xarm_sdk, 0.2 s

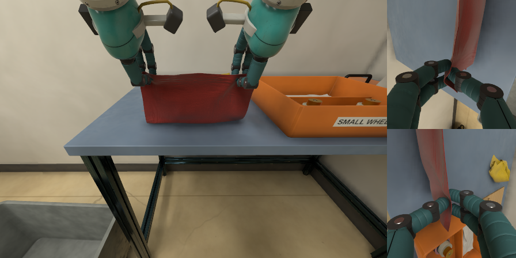R 514 -101 134, 65 0 -76, 76 0 65, 0, tips 0 -12 144, 12 1 146, -12 2 147. L 510 99 132, 65 1 -76, -76 0 -65, 0, tips 0 2 146, 12 -8 148, -12 -7 146. Base. Head 0 32. Camera 198 0 200, 85 0 -53, 0 -100 0
right.set_servo_cartesian([514.1, -101.4, 133.7, 139.7, 0.2, 90.1])
right.set_gripper_position(0)
right.move_thumb(0.0, -12.1, 143.7)
right.move_index(11.5, 1.3, 146.4)
right.move_middle(-11.5, 1.8, 146.6)
left.set_servo_cartesian([510.3, 98.6, 132.3, -139.4, 0.4, -89.4])
left.set_gripper_position(0)
left.move_thumb(0.0, 2.3, 145.7)
left.move_index(11.5, -8.0, 147.7)
left.move_middle(-11.5, -7.1, 146.2)
base.move(0.0, 0.0, 0.0)
head.move(-0.1, 32.1)

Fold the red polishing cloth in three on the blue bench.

right.set_servo_cartesian([526.7, -101.3, 156.5, 142.6, 0.2, 90.2])
right.move_thumb(0.0, -1.9, 138.7)
right.move_index(11.5, -10.3, 140.5)
right.move_middle(-11.5, -9.5, 140.8)
left.set_servo_cartesian([522.8, 100.1, 154.7, -142.8, 0.4, -89.4])
left.move_thumb(0.0, -12.9, 137.2)
left.move_index(11.5, 7.7, 140.7)
left.move_middle(-11.5, 3.9, 141.4)
base.move(0.2, 0.0, 0.0)
head.move(0.1, 32.1)
